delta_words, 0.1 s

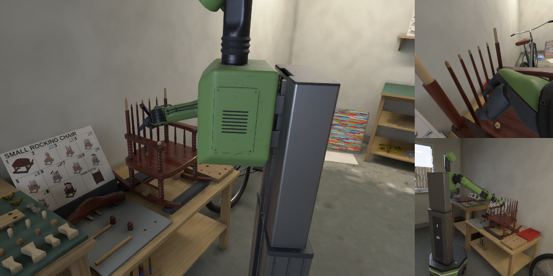R -304 508 1303, -69 66 28, 32 -6 94, 20, tips 15 22 125, 15 71 125, 6 43 74, -10 41 66. Base. Camera 838, 1 39 92, 100 -3 0

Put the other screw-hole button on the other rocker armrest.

R right 3 down 17 away 12 tipaway 1 ccw 9 tipright 2 close 1t500500500i500500500m500501500r500500500 B500500500
